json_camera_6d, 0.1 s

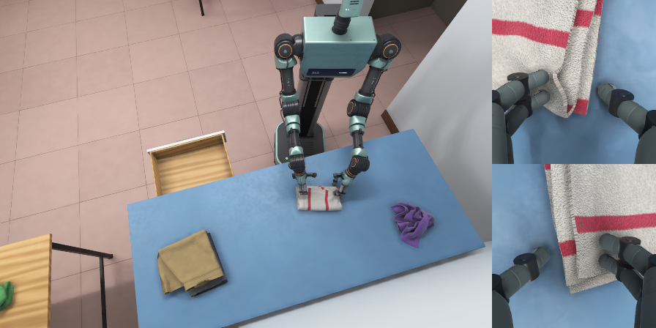R 331 133 1543, 30 60 74, -12 79 -60, 50, tips 0 -34 145, 12 33 146, -12 33 147. L 506 137 1535, -27 59 76, -2 -80 60, 49, tips 0 34 145, 12 -33 146, -12 -33 147. Base. Camera 2301, -4 -40 -91
{"right": {"position": [0.331, 0.133, 1.543], "rotation": [0.944, -0.091, -0.316, -0.124, 0.792, -0.598], "gripper": 0.050, "thumb": [0.000, -0.034, 0.145], "index": [0.012, 0.033, 0.146], "middle": [-0.012, 0.033, 0.147]}, "left": {"position": [0.506, 0.137, 1.535], "rotation": [-0.964, -0.145, -0.224, -0.021, -0.796, 0.604], "gripper": 0.049, "thumb": [0.000, 0.034, 0.145], "index": [0.012, -0.033, 0.146], "middle": [-0.012, -0.033, 0.147]}, "base": [0.000, 0.000, 0.000]}

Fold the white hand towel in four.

{"right": {"position": [0.331, 0.136, 1.547], "rotation": [0.945, -0.090, -0.315, -0.123, 0.793, -0.597], "gripper": 0.043, "thumb": [0.000, -0.030, 0.145], "index": [0.012, 0.029, 0.146], "middle": [-0.012, 0.029, 0.147]}, "left": {"position": [0.506, 0.139, 1.539], "rotation": [-0.964, -0.145, -0.223, -0.020, -0.796, 0.605], "gripper": 0.043, "thumb": [0.000, 0.030, 0.145], "index": [0.012, -0.029, 0.147], "middle": [-0.012, -0.029, 0.147]}, "base": [0.000, 0.000, 0.000]}
